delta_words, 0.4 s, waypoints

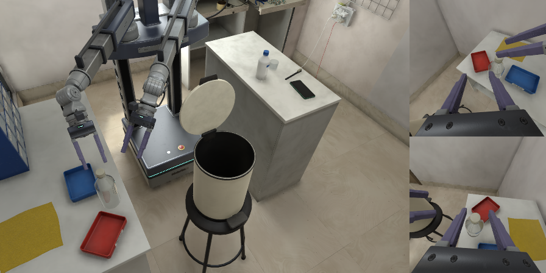R -337 783 589, 38 65 -66, -86 0 -50, 52. L -223 782 638, -29 64 -71, -92 0 38, 52. Camera 1028, 3 73 68, 100 -4 0

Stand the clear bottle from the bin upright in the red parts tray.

R right 12 near 8 tipaway 0 L right 14 up 5 away 5 tipnear 2 ccw 3 tipleft 1
